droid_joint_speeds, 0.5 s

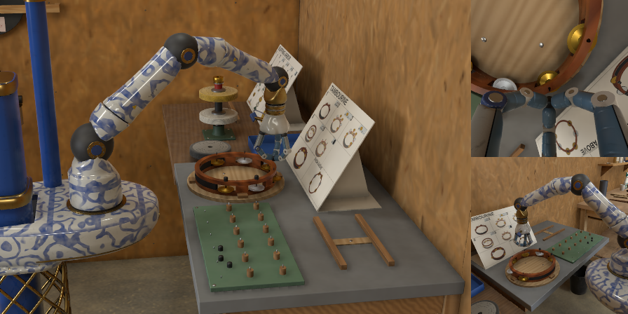R joints -11 42 8 75 -6 63 18, 596 148 940, 0 -1 -100, 100 3 0, 8, tips 0 -12 131, 10 6 132, -11 6 132. Torso joints 522. Base. Camera 71 -1758 1705, 19 91 -36, 98 -21 0

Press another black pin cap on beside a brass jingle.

[0.00, 0.03, 0.00, 0.02, 0.00, -0.05, 0.00, 1.00, 0.000, 0.000, 0.000, 0.000, 0.000, 0.000, 0.000, 0.000, 0.000, 0.000, 0.000, 0.000, 0.000]
